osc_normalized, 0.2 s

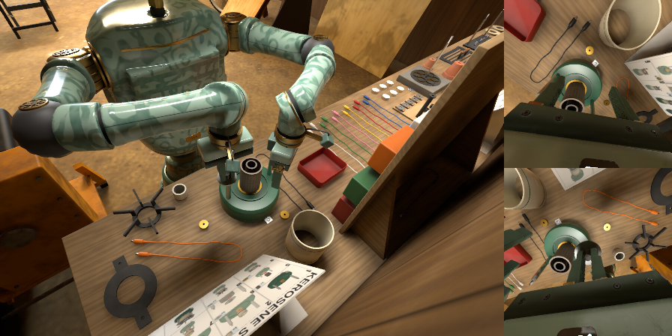R 463 -58 253, 0 1 -100, -19 -98 -1, 12. L 518 79 222, 2 0 -100, 49 -87 1, 82. Base. Camera 782 -257 746, -47 41 -78, 60 80 6

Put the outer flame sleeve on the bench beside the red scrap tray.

[0.074, -0.223, -0.181, 0.001, 0.003, -0.090, 0.86, -0.247, -0.075, 0.091, 0.006, 0.000, -0.338, -0.49, 0.000, 0.000, 0.000]
